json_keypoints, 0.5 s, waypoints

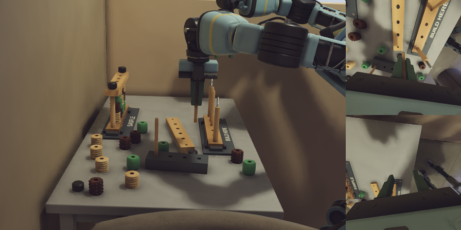R 605 -20 221, 0 1 -100, -65 -76 -1, 50. L 480 422 158, 0 1 -100, -85 -52 0, 9. Base. Camera -85 1475 504, 50 -81 -31, -85 -53 3
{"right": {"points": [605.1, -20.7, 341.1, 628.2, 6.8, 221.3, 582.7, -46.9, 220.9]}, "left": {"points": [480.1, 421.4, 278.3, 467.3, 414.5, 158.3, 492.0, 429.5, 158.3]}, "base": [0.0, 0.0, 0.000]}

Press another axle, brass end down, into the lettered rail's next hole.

{"right": {"points": [605.2, -21.0, 341.1, 628.3, 6.6, 221.4, 582.8, -47.1, 220.9]}, "left": {"points": [481.5, 318.6, 251.2, 472.4, 313.4, 131.2, 489.5, 323.8, 131.2]}, "base": [0.1, -0.2, 0.000]}
